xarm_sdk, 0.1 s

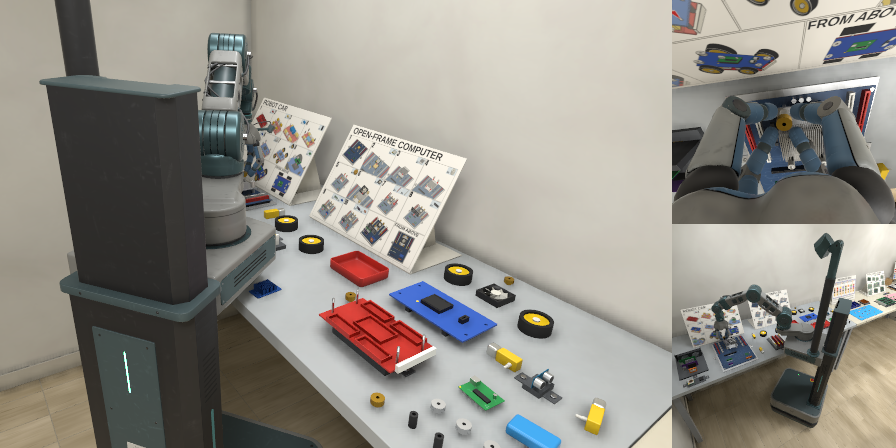R 648 244 72, 0 0 -100, -100 -5 0, 29, tips 0 -25 157, 25 0 157, 0 23 157, -24 0 157. Base. Camera -762 -521 558, 88 27 -39, 32 -95 5
arm.set_servo_cartesian([647.7, 243.6, 72.2, 179.9, -0.2, -87.3])
arm.set_gripper_position(154)
arm.move_thumb(0.0, -24.8, 157.3)
arm.move_index(24.5, 0.0, 157.3)
arm.move_middle(0.0, 23.3, 157.3)
arm.move_ring(-24.5, 0.0, 157.5)
base.move(0.0, 0.0, 0.0)

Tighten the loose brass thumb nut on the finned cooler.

arm.set_servo_cartesian([647.6, 243.8, 71.7, 179.9, -0.2, -87.3])
arm.set_gripper_position(110)
arm.move_thumb(0.0, -19.8, 157.3)
arm.move_index(19.5, 0.0, 157.3)
arm.move_middle(0.0, 18.7, 157.3)
arm.move_ring(-19.5, 0.0, 157.5)
